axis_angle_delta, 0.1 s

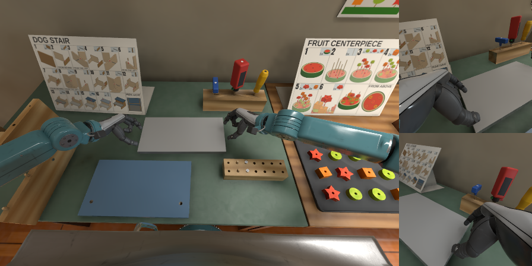R 488 -102 867, -3 50 -86, 99 16 6, 34, tips 15 13 124, 15 82 126, 6 43 74. L 459 238 866, -1 -53 -84, -100 2 0, 36, tips 15 -11 125, 15 -81 126, 6 -44 74. Base. Camera 133 1 1369, 56 1 -83, 2 -100 0

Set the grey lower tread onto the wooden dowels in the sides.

right position: -1.4 -1.1 -0.3; rotation: 0.42 0.43 -0.80 8.2; gripper: 3.9; thumb: 0.0 -0.4 0.0; index: 0.0 0.3 0.0; middle: 0.0 0.0 0.1
left position: 0.7 2.3 -0.3; rotation: -0.89 -0.01 0.45 2.2; gripper: 4.0; thumb: 0.0 0.3 0.0; index: 0.0 -0.3 0.0; middle: 0.0 0.0 0.0
base: 0.0 0.0 0.0
